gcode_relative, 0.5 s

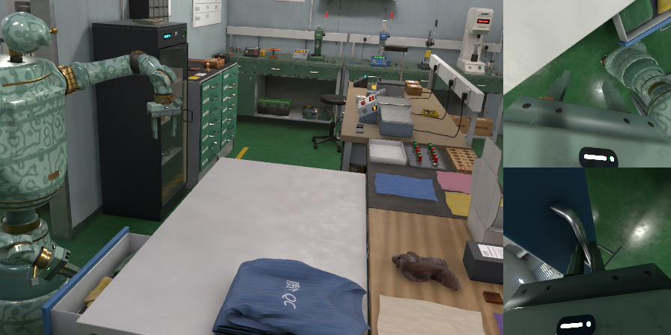R 325 -163 704, 69 42 -59, -65 0 -76, 12. L 449 258 1081, 1 0 -100, -71 -71 -1, 60. Base. Camera 1112 -1409 1599, -18 92 -34, 98 21 5

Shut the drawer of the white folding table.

T1 G91 G1 X57.8 Y1.0 Z0.0 A0.0 B0.0 C0.0 S0.1
